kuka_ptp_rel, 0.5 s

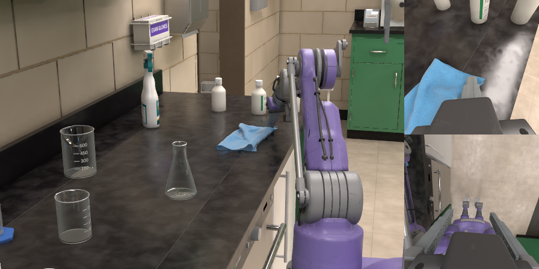R joints -34 13 43 -4 84 34, 347 39 369, 0 0 -100, 0 -100 0, 80. L joints 17 42 102 -12 45 22, 714 445 17, 54 35 -77, 54 -84 0, 0. Torso joints 299. Camera -1242 85 578, 91 28 -29, 29 -96 -2

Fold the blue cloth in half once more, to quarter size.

R: PTP_REL {A1 0.02, A2 -0.13, A3 0.11, A4 0.01, A5 0.00, A6 -0.02}
L: PTP_REL {A1 -2.95, A2 -0.34, A3 -6.40, A4 -12.23, A5 6.13, A6 19.83}
L: GRIP(18.9)
